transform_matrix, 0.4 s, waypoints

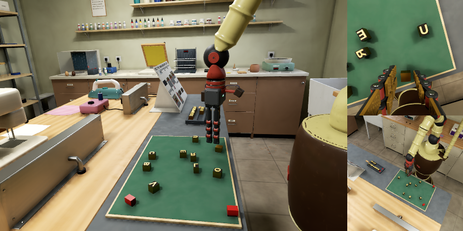R 453 45 70, -1 0 -100, 1 -100 0, 36. Base. Camera 246 771 400, 43 -84 -32, -89 -45 -4
matrix: 1.000 0.006 -0.008 0.453 0.006 -1.000 0.003 0.045 -0.008 -0.003 -1.000 0.070; gripper: 0.036
base: 0.000 0.000 0.000

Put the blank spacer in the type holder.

matrix: 1.000 0.005 -0.007 0.438 0.006 -1.000 0.003 0.044 -0.007 -0.003 -1.000 0.044; gripper: 0.018
base: 0.001 0.000 0.000
